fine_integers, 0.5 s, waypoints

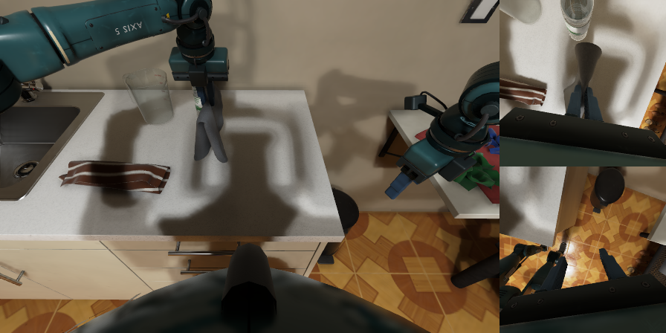R 390 -303 1043, 9 1 -100, 48 -87 4, 61. L 603 98 1096, 21 0 -98, -2 -100 0, 8. Base. Head 0 48. Camera 108 0 1408, 67 0 -74, 0 -100 0
38953,-30293,104341,30250,7818,1384,6057,60332,9805,109609,31235,-319,3269,807,0,0,0,-23,8368

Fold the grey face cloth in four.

38940,-30289,104345,30251,7818,1383,6057,61882,14456,107589,30744,-415,3184,571,-2,-3,0,-28,8367
